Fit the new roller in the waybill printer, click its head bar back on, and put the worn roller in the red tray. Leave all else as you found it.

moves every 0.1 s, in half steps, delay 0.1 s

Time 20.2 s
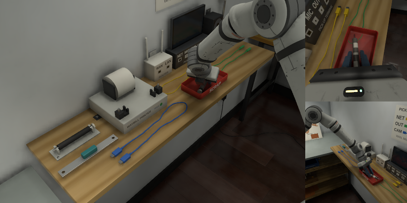C539 R551657475528577557590500457029e561549378

hold
hold
R501492498
R501482498
R500464500
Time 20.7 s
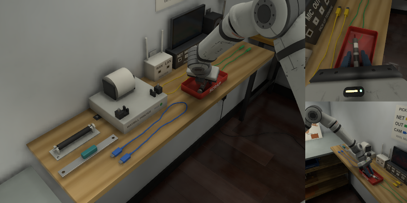C539 R551656475528577557590500457030e561549378

R498450499502498501507
R490436497504486501500
R481434488506472500500
R458436471506456500500
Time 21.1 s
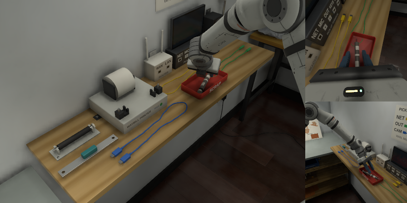C539 R550646475524576560593501463037e563544374

R437444451505444497500
R424458439504438495500
R419472433502438494500
R416480432500438494500
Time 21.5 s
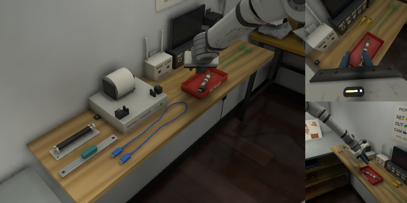C539 R538636465502573568600498499037e566534362

R416480430501436496500
R415480427503436497500
R415482427503436497500
R412482431503436497500
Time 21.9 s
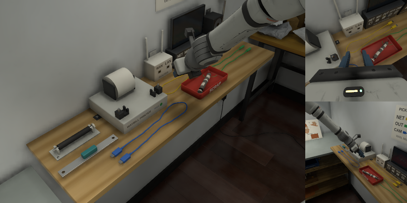C539 R521632452476573564591494541037e567529353

R411482433505438497500
R411484435507438498500
R410482437507438498500
R416484445506440500500
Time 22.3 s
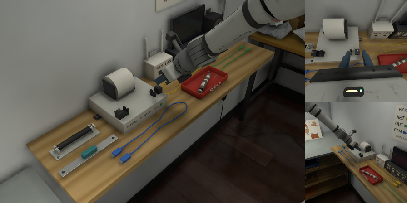C539 R503628438453572552565489575037e567526348

R424484453506446500500
R440488468506460500500
R453492476504470499500
R450494473504468501500
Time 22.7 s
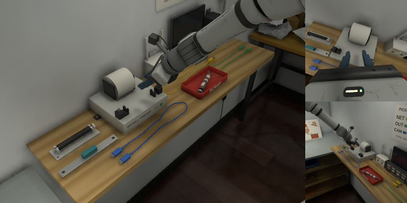C539 R489625430439570537537484591037e565527347

R437496465506458500500
R422504454509448498500
R415512448509440498500
R414520444507438498500
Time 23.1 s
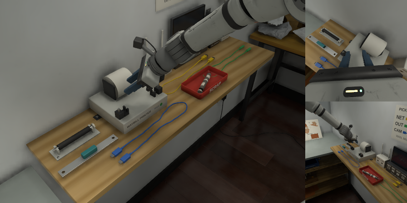C539 R475625423431570521508479597037e561529350

R417526443505438497500
R420532439506438495500
R424536439507436498500
R430540440507438498500
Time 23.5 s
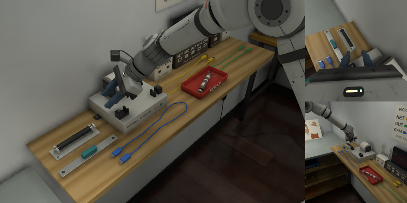C539 R458631411431572494466475591037e551536356

R437540444507442498500
R448534456505454497500
R463524469502466499500
R482512484502482501500
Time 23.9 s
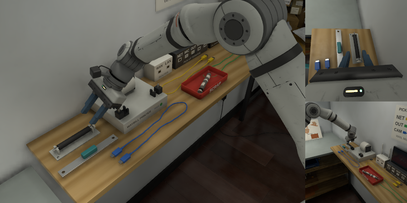C539 R446639402439574473435473571037e539547361

R495504494
hold
hold
hold
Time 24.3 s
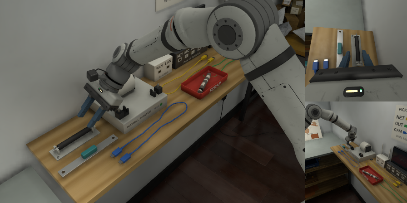C539 R445640400440574470432472568037e536549362

R484516491500500500490
R466534482
R451552475
R450558477
R463552485
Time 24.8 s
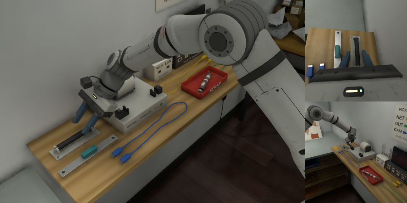C539 R439646398440574470432473568037e532553362

R478542496
R491522502
hold
R500500500
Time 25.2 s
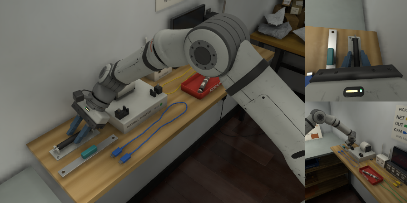C539 R434654396440574470432473568027e527560363

R502500501500500500473
R502500501
hold
hold
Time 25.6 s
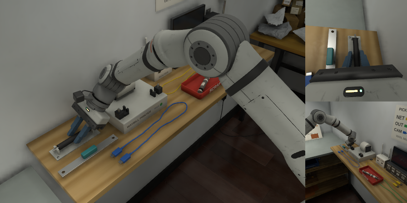C539 R434654396440574470432473568020e527560363

hold
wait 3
R501492498
R501484498
R501468498
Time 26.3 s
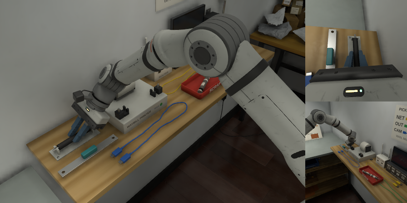C539 R434654396440574470432473568017e527560363

R504456501
R512440510
R528428518
R553430534
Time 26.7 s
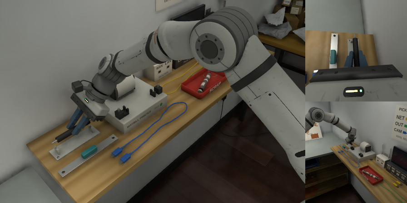C539 R435644397440574470432472568017e529556362

R573444548
R587460558
R593470560
R595474561
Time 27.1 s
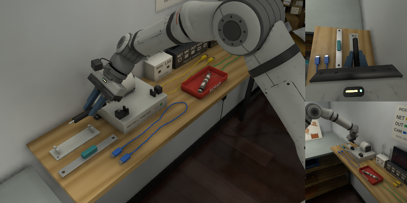C539 R450634407440574470432472568017e539548363

R593476560
R591478560
R592478558
R588488557
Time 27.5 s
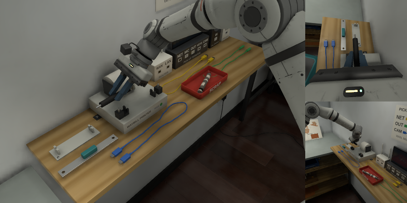C539 R469629418440574470432472568017e549544367

R581502552
R559528540
R541548524
R520552510
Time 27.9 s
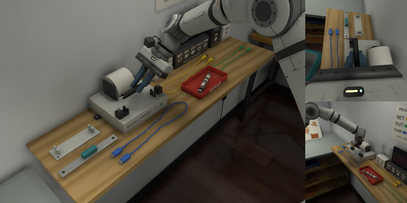C539 R484632427440574470432473568017e557545371

R507542504500500500500
R500524500
hold
hold
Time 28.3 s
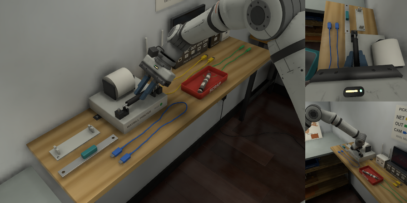C539 R485639428440574470432473568017e556548375

hold
hold
R500506500
R500514500
R500518500
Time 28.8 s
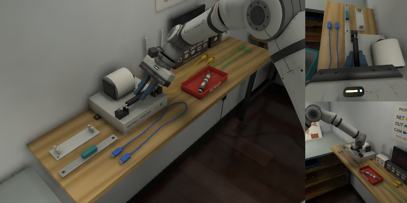C539 R485640428440574470432473568017e556548375

R500518500
R501514498
R501512498
R502510499
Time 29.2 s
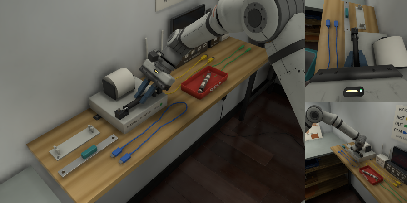C539 R485643428440574470432472568017e556550376

R502508499
R502506499
hold
hold
R500498500500500500500
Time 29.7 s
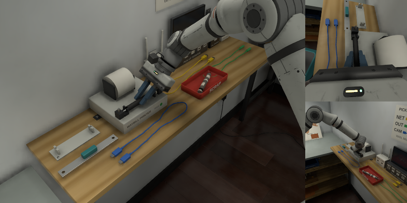C539 R485644428440574470432472568017e555550377

hold
hold
hold
R500500500500500500511
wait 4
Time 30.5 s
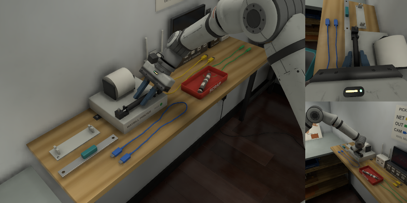C539 R485644428440574470432472568028e555550376

hold
R502496499
R503492497
R506482495500498500500
R509466492
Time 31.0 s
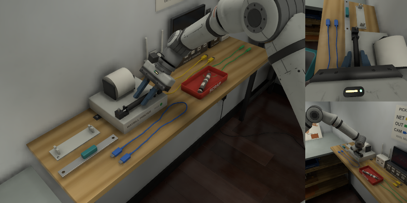C539 R485643428440574470432472568028e556550376

R506454487498500499510
R491454474495500496500
R472462461492500493500
R453474445486500490500
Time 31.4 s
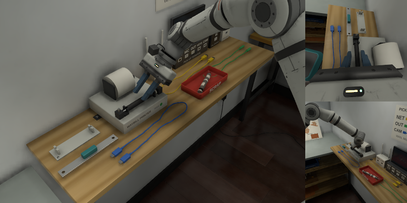C539 R485635424441574468431475568034e557546373

R443482430485500487500
R435488421484500485500
R430496417484500485500
R432508418483500487500
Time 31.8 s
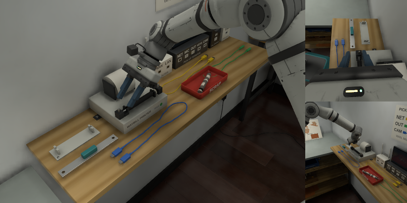C539 R473632411448575460430488570038e551544367

R433524420486500490500
R440538426490500493500
R449546437493500496500
R465544456
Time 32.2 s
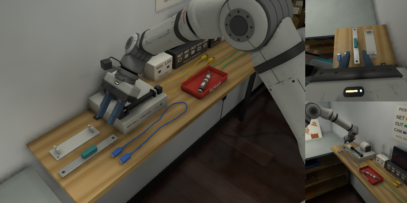C539 R460637396453575454429499571038e542546363

R476532474
hold
R497504497
hold
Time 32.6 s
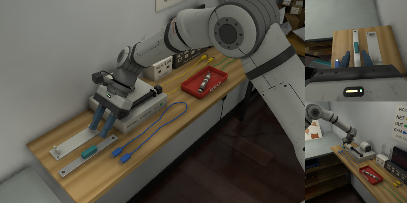C539 R455643391453575453429500571038e537549362

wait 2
R487512486
R475528472
R462544458501500498500
R462550460
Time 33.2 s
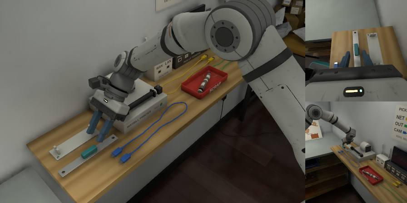C539 R452646388453575453429500571038e536550362

R475548472
R487538486
R499522498
R501508498
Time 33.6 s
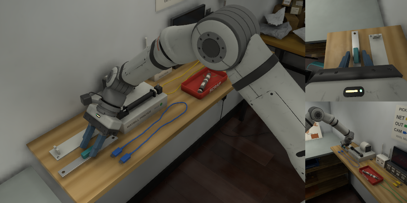C539 R447655383453575453429500571038e530555361

hold
R500500500500500500462
hold
hold
hold
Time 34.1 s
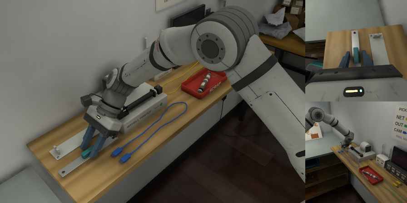C539 R447656383453575453429500571038e530555362

hold
hold
hold
hold
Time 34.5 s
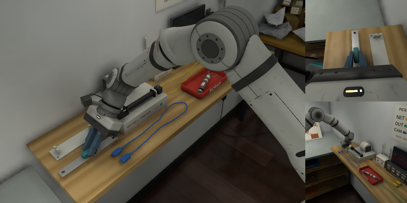C539 R447656383453575453429500571015e530555362

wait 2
R500492500
R500480500
R500456500
R502436501
R508414509
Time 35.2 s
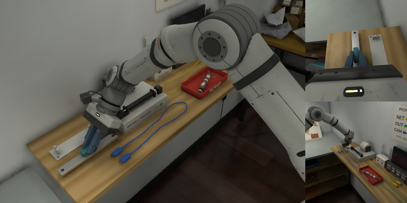C539 R447652383453575453429500571015e531554361

R515402519
R527402535
R537412550
R550432564
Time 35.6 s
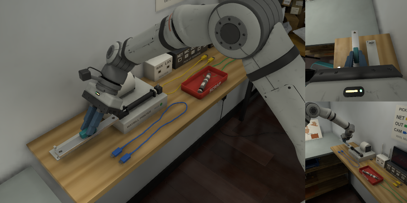C539 R450634386453575453429500571015e537546358

R557448575
R564466581
R567476584
R569484585
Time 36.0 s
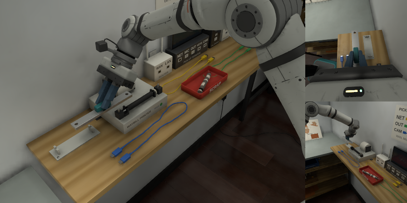C539 R462622400453575453429500571015e545544362

R569486585
R567494584
R565508583
R555536570
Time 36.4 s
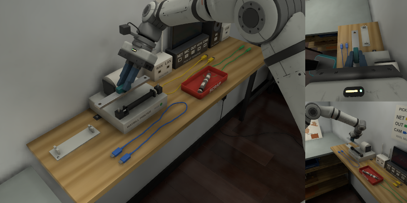C539 R476620417453575453429500571015e550547370

R543556552
R523560528
R509548511500500500500
R502526501
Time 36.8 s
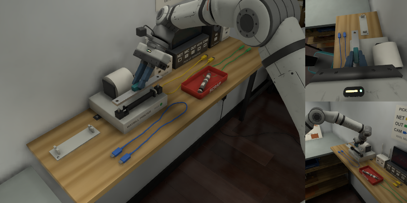C539 R485629428454575453429500571015e553553378

hold
hold
hold
hold
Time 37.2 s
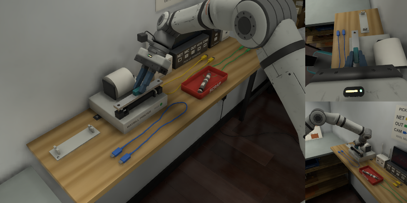C539 R485632428454575453429500571015e553555379

R500504500
R500508500
R498512499
R498510499
R500510500
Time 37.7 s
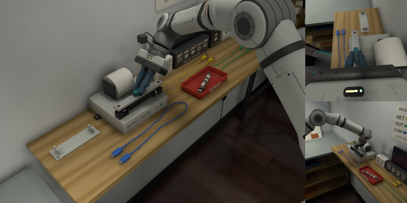C539 R485634428454575453429500571015e552555380

R500510500
hold
hold
hold
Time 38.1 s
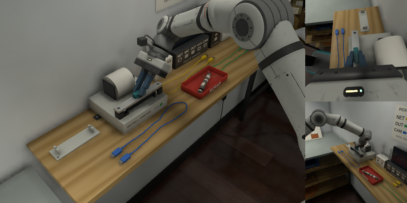C539 R485636428454575453429500571015e552556380

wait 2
R500508500
R501514498
R501518498
R501520498
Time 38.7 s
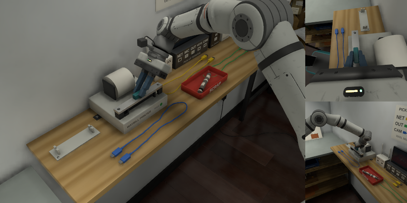C539 R485637428453575453429500571015e552556380

R500524500
R500526500
R501518498
R501508498
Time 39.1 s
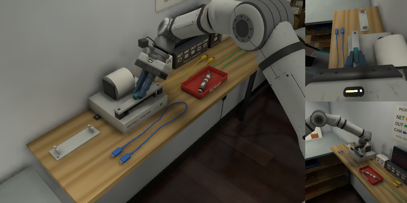C539 R485637428452574453429499571015e552557381

R501504498
R501500498
R501498498
hold
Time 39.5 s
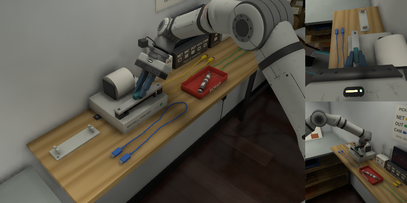C539 R485637428453574453429500571015e552556381

hold
R501498498501500498519
hold
hold
hold
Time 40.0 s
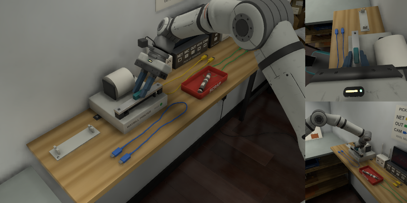C539 R485637428453575453429500571027e552556380

hold
R500500500
R500494500
R500486500
R502466501500500500526
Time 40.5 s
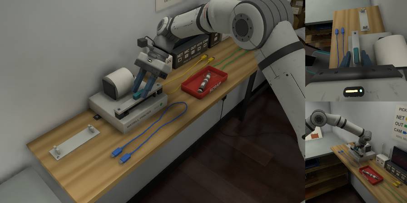C539 R485636428453575453429500571034e552556380

R508442502
R523422509
R546414513
R565416519
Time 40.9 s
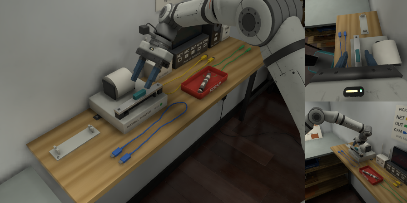C539 R488624429453575453429500571057e554552378

R574420524
R567432521
R552450515
R531470509
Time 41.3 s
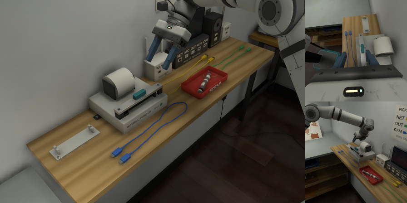C539 R502610433453575453429500571060e562547376

R513486504
hold
hold
hold
